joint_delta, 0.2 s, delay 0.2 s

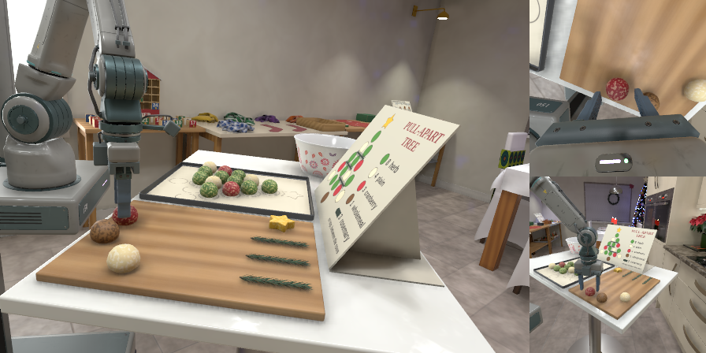R joints 9 17 -46 128 18 41 -83, 296 -284 52, 0 0 -100, 26 -97 0, 60. Torso joints 507. Base. Camera 412 -912 303, 22 93 -28, 97 -20 10

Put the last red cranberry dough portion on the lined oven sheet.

R524525524511532470471500 B500500500
